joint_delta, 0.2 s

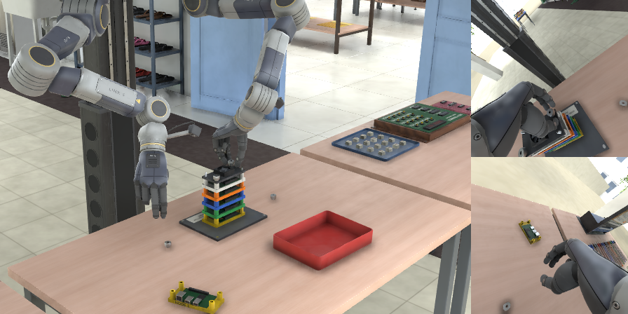R joints 55 75 -126 106 26 -77 120, 437 -273 946, 0 0 -100, 74 -68 0, 22, tips 15 28 124, 24 65 126, 7 66 126, -10 41 65, -22 39 59. L joints 6 87 -129 70 -45 75 47, 364 50 960, 0 0 -100, 100 1 0, 22, tips 15 -28 124, 23 -65 126, 6 -66 125, -10 -40 66, -21 -39 60. Torso joints 734. Base. Camera 1619 -1250 1686, -64 67 -37, 72 69 1

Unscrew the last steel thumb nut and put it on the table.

R499500500500500499500499t500500500i500500500m500501500r500500499l500500500 L463500499486471539437499t500500500i500500500m500500500l500500500 B500500500
